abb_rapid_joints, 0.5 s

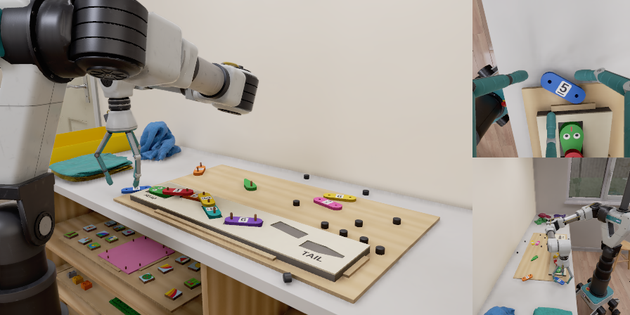R joints 73 23 -77 93 -108 96 -46, 487 14 47, -1 0 -100, 39 -92 0, 79, tips 0 -46 199, 40 23 199, -40 23 199. Torso joints 340. Base. Camera -555 -499 409, 95 18 -26, 17 -98 -2
MoveAbsJ [72.8,23.0,-76.7,93.3,-107.9,96.4,-45.9], vmax, fine, tool0;
g_MoveTo 78.7;
Set_thumb [0.0,-45.6,199.4];
Set_index [39.8,22.7,199.0];
Set_middle [-39.8,23.0,199.2];
Set_torso [340.5];
Set_base [0.0,0.0,0.0];

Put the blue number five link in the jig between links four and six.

MoveAbsJ [71.6,22.9,-77.6,92.5,-109.4,94.5,-47.0], vmax, fine, tool0;
g_MoveTo 72.4;
Set_thumb [0.0,-40.1,199.5];
Set_index [35.3,20.2,199.0];
Set_middle [-35.3,20.5,199.2];
Set_base [-0.2,0.0,0.0];
